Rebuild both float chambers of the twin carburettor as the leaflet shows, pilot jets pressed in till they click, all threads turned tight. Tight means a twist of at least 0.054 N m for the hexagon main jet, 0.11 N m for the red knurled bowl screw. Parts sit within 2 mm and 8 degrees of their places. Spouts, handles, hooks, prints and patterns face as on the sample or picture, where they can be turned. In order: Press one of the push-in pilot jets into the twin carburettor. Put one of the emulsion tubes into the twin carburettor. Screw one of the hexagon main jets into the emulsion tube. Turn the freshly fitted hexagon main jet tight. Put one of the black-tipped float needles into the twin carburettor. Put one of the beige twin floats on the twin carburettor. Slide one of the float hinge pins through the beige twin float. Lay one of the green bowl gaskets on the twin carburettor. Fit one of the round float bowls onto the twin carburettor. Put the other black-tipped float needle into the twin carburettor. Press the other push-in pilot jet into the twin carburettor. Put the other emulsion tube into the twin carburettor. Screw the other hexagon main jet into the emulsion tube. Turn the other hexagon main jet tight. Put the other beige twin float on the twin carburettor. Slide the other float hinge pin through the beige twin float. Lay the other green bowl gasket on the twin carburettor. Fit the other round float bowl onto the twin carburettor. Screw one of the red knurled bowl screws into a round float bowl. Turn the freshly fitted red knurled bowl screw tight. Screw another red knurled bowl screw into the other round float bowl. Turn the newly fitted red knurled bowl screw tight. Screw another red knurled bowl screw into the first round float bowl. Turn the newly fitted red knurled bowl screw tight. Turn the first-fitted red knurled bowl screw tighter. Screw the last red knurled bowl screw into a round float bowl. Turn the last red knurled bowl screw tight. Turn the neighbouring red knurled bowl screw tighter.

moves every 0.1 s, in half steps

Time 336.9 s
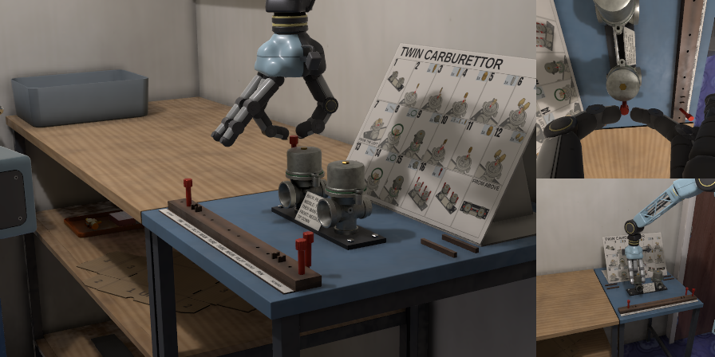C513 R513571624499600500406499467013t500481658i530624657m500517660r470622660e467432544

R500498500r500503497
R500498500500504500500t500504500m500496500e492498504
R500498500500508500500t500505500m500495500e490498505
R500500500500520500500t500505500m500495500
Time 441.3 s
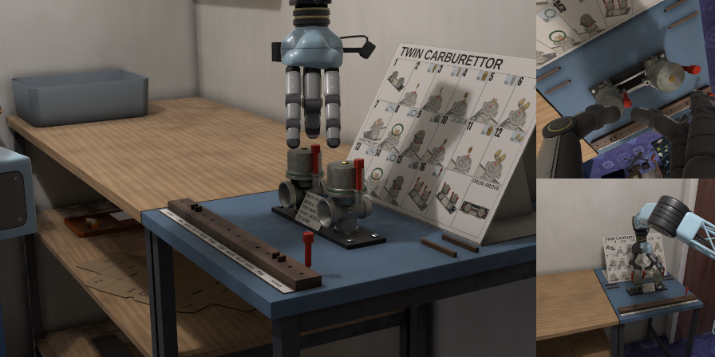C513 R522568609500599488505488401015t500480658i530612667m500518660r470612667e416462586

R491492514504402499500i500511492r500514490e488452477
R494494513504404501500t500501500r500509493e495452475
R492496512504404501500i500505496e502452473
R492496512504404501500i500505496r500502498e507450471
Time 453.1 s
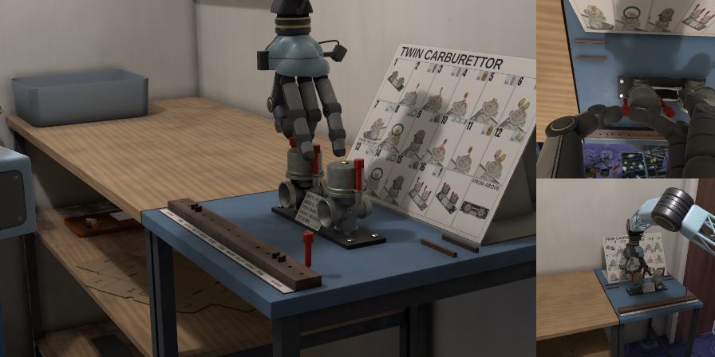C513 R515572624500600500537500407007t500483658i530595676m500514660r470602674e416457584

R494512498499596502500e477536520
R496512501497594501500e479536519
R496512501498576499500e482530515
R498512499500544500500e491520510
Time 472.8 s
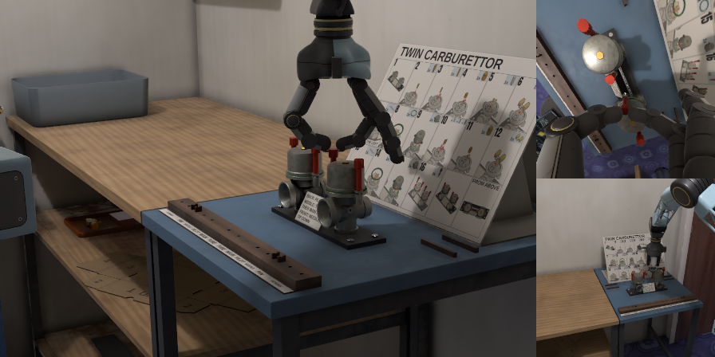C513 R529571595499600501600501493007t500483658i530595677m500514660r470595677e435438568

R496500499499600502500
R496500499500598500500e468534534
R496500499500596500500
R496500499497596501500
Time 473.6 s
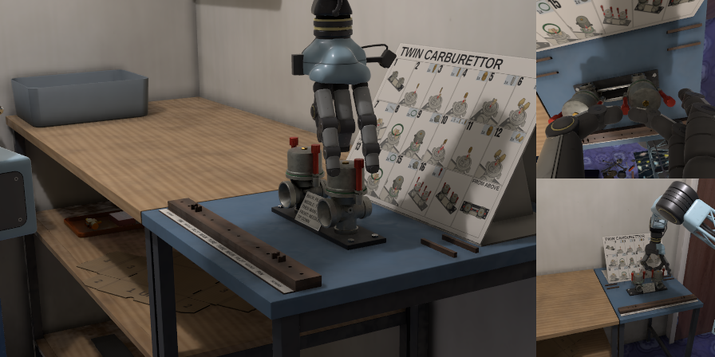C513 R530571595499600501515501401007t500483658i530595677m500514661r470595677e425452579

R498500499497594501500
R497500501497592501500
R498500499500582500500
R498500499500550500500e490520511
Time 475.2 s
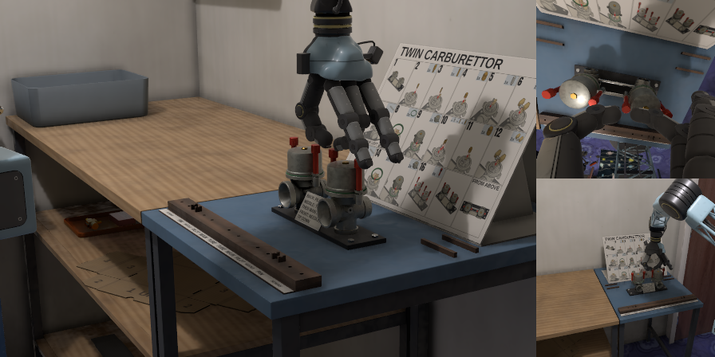C513 R529570595499600500558501418012t500481658i530611668m500517660r470611668e427448577

R502498501501404498500i500512490r500512490
R502500501501404498500i500506495r500506495e522468471
R500498500500402500500i500505496m500499500r500505496
R500500500500400500500i500505496r500505496e526472471
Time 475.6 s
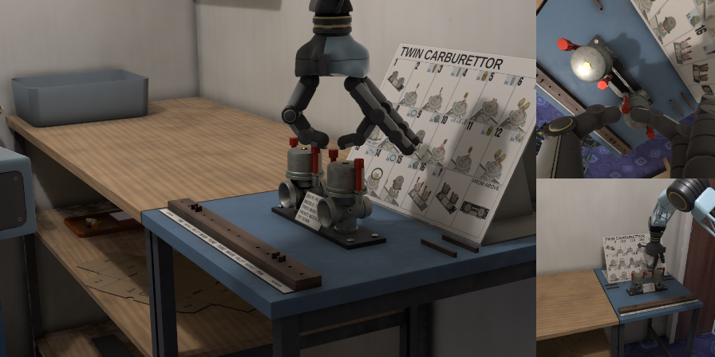C513 R529570595499600500598501481013t500481658i530622660m500517660r470622660e432441571

R500500500500398500500
R501500498500400500500e527472469
R500498500500400500500
R500500500500400500500e529476467
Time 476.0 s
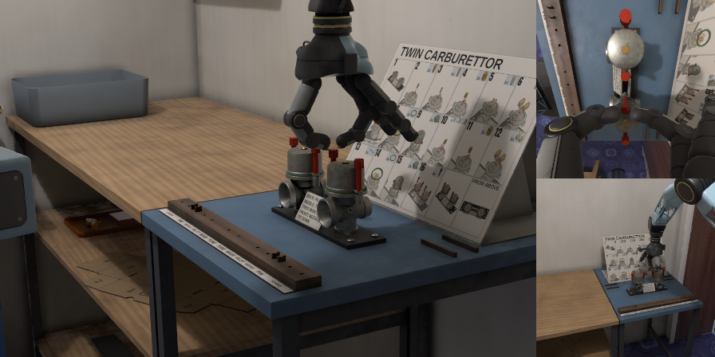C513 R529570595499600500587501549012t500481658i530624657m500517660r470624657e438436564

R502504501502398501500
R500506500500404500500e530482472
R502504501500436500500
R497502501500472500500
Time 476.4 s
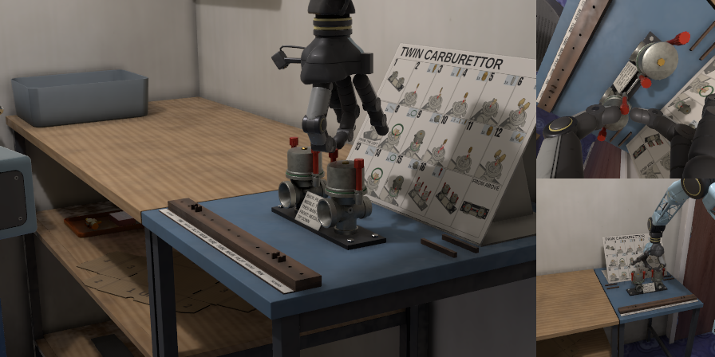C513 R529571596499600500548500588012t500481658i530624657m500516660r470624657e443432559

R500502500
hold
hold
R500500500500504500500t500503500m500497500
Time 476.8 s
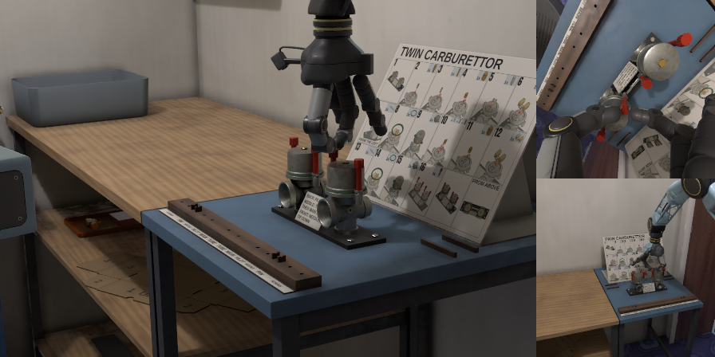C513 R529571595499600500547500588012t500481658i530624657m500516660r470624657e444432558

R500500500500508500500t500505500m500495500
R500500500500520500500
R500500500500536500500t500499500m500495500
R500500500500562500500t500502498m500495497e480516523
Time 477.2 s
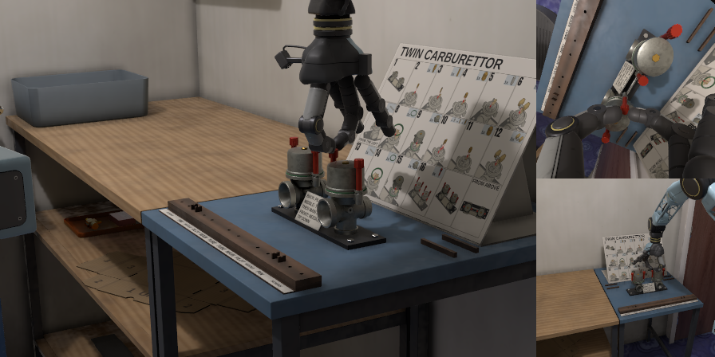C513 R529571595499600500562500578007t500482658i530624657m500513661r470624657e443432560

R500502500500586500500t500509494i500496503m500486491r500496503
R498502499500600500500t500516490i500493506m500477484r500493506
R498500499500602500500t500518489i500493506m500474482r500493506e467528536
R498500499500600500500t500518489i500492506r500492506
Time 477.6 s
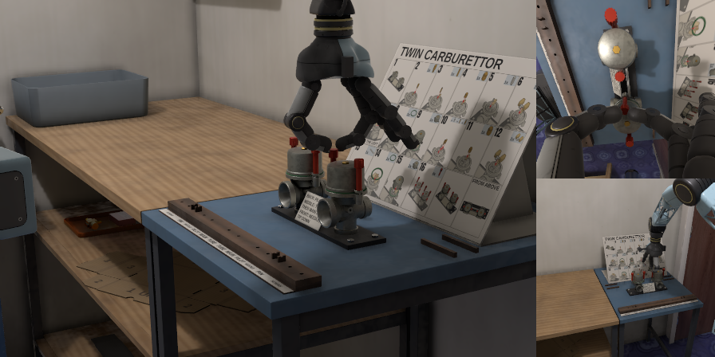C513 R530571595499600500595501530007t500483658i530619662m500513660r470619662e437437566

R498500499500600500500i500492506m500473481r500492506
R498500499500600500500i500492506r500492506e470532534
R498502499500600500500i500492505r500492505
R497502501500598500500i500492505r500492505
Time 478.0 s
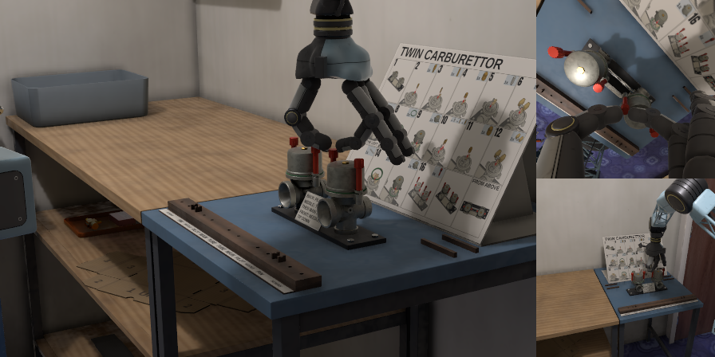C513 R530571595499600500592501461007t500483658i530610669m500513661r470610669e431443572

R497502501499598502500e475536532
R497502501499596502500i500493504r500493504
R497502501498596499500
R498502499500596500500e476538528
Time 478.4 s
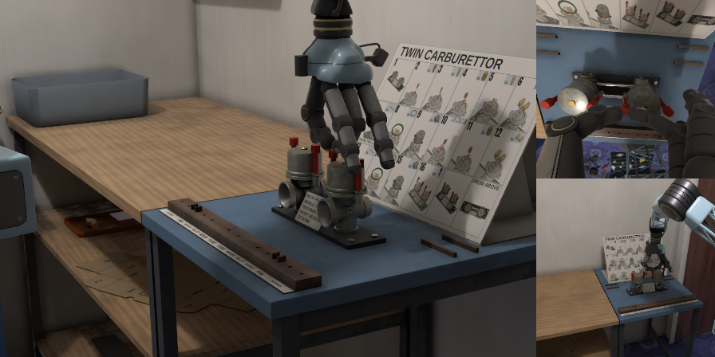C513 R529571595500600500540500408006t500484658i530601674m500513661r470601674e427449578

R497502501500598500500i500497501m500472480r500497501
R497502501499596502500
R498502499499594502500i500498501r500497501e482538524
R498502499499592502500i500496501r500496501
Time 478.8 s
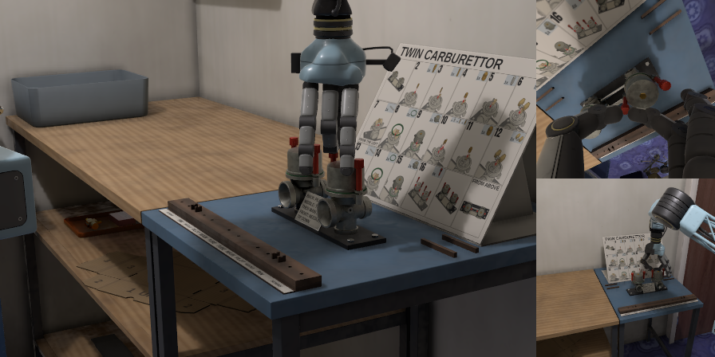C513 R529571594499600501483500402006t500483659i530598675m500513661r470598675e423457583

R498502499498568499500
R500502500498532499500
hold
hold
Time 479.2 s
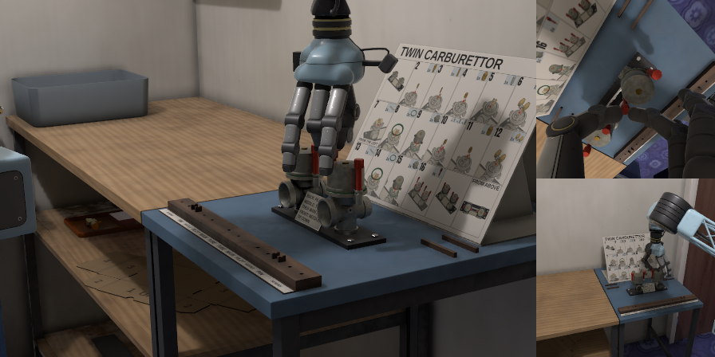C513 R529571594500600500454500411006t500484658i530594676m500513661r470594676e421460585

R500500500500496500500t500512493m500481488
R500500500500488500500t500503499m500495498
R500496500500460500500t500499500m500501500
R500494500500428500500e511474485
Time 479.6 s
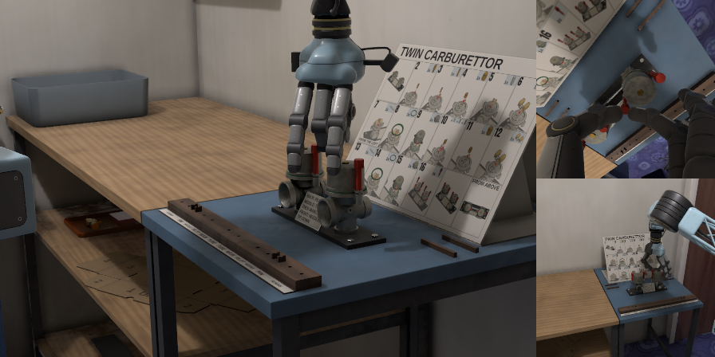C513 R529570595500600500470500405007t500483659i530594676m500514661r470594676e421459584

R500494500500410500500t500498500
R500496500500404500500m500502500e518468478
R500498500500404500500t500497500i500514493m500503500r500514493
R500500500500404500500i500516492r500516492
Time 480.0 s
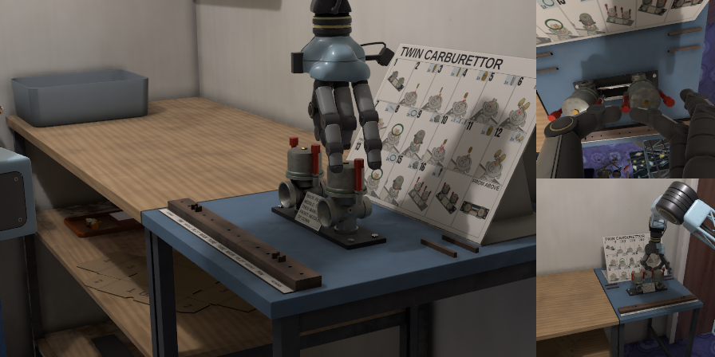C513 R529570595500600500535500406012t500481659i530601673m500516661r470601673e425452580

R500498500500404500500t500499499i500521488r500521488e523466476
R502498501500404500500i500517488m500500499r500517488
R500500500500404500500i500513490m500500499r500513490e523468474
R500500500502402501500i500508493r500508493
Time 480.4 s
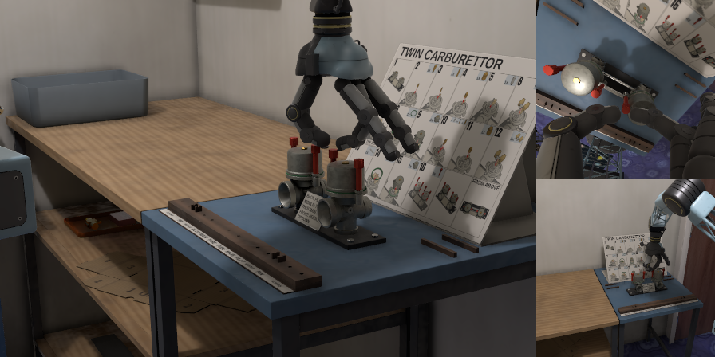C513 R529570595499600500586500449012t500481658i530621660m500517660r470621660e429445574

R501500498502400501500e526468471
R502498501500400500500
R500500500500400500500i500502499r500501499
R500498500500400500500e528470467
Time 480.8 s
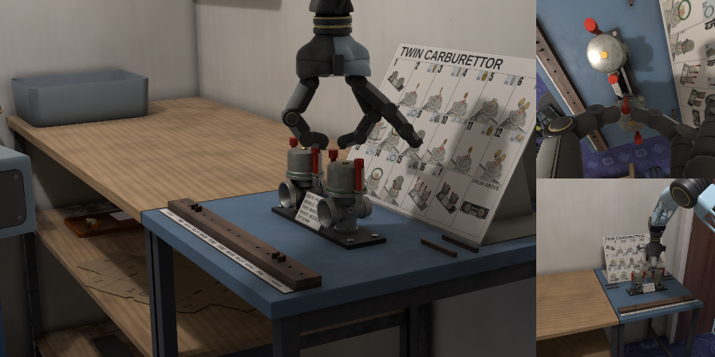C513 R529570595499600500600501508013t500481658i530624657m500517660r470624657e435439568

R503498499500400500500r500501500
R500500500501400498500
R502504501500398500500e529478467
R500506500502404501500
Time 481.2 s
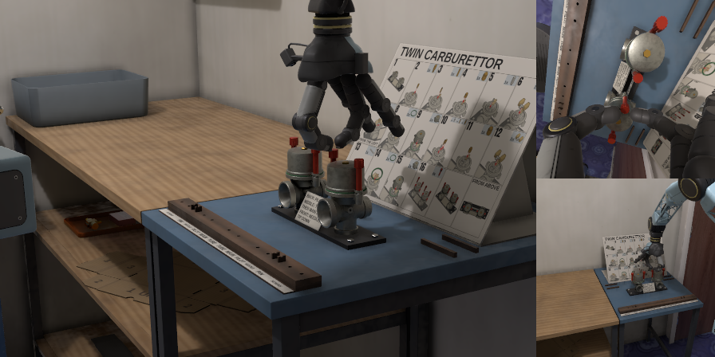C513 R529570595499600500564501577013t500481658i530625657m500517660r470625657e441433561

R499506502500434500500
R500502500
R501500498500496500500
hold
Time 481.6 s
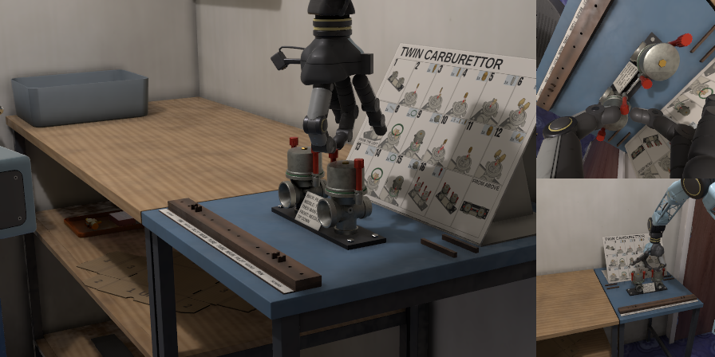C513 R529571595499600500547500588013t500481658i530625657m500517660r470625657e444432559

hold
hold
R497500501500504500500t500501500m500499500
R500500500500508500500t500505500m500495500
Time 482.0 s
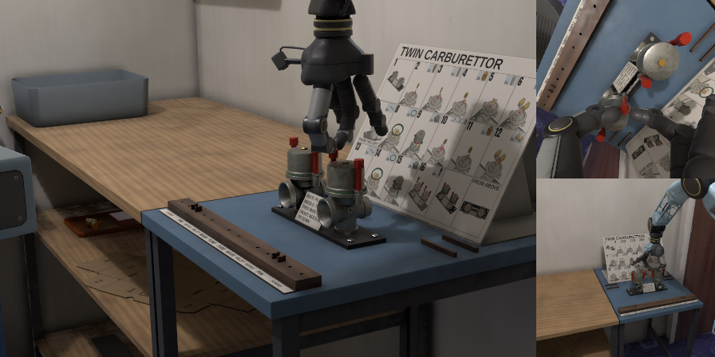C513 R529571595499600500549500587012t500481658i530625657m500516660r470625657e444432559

R500500500500520500500
R500500500500536500500m500495500
R500500500500562500500t500500499m500499500e477516524
R500502500500586500500t500506496i500498502m500490494r500498502
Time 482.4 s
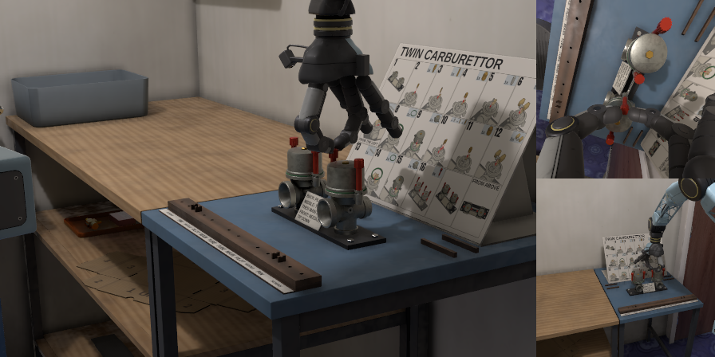C513 R529571595499600500573500568007t500483658i530625657m500513661r470625657e442433561

R498502499500598500500t500512492i500494505m500480487r500495505
R498502499500602500500t500517489i500492507m500474481r500492507e467528536
R498500499499602502500i500492506r500492507
R498500499499602502500t500518489i500492506m500472481r500492506e467534538
